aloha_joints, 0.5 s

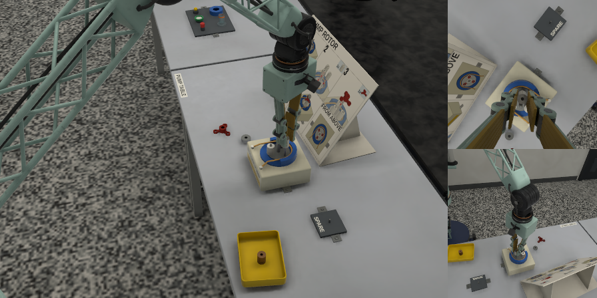R joints -31 55 78 0 47 -89, 829 484 148, 0 0 -100, -86 -51 0, 21. Torso joints 207. Camera 437 -581 1140, 14 72 -68, 97 -22 -3
[-0.547, 0.959, 1.355, -0.006, 0.828, -1.551, 0.12, 0.207]

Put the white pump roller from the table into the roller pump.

[-0.547, 0.977, 1.360, -0.006, 0.805, -1.550, 0.00, 0.207]
